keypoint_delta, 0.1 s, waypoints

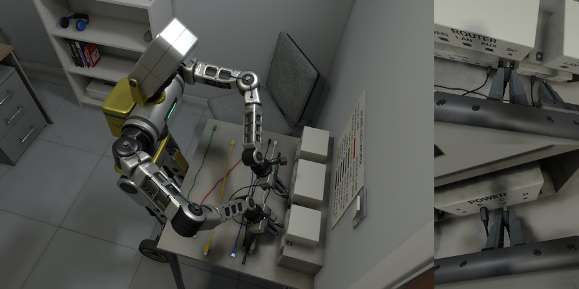R 240 1240 524, 62 77 -18, -27 0 -96, 11. L 269 1129 656, 62 76 -18, -27 0 -96, 11. Base. Camera 1285, 1 79 61, 100 -1 0

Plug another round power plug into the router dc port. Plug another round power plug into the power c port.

R505499499496500488502500509 L500500500503500510497500490 B500500500
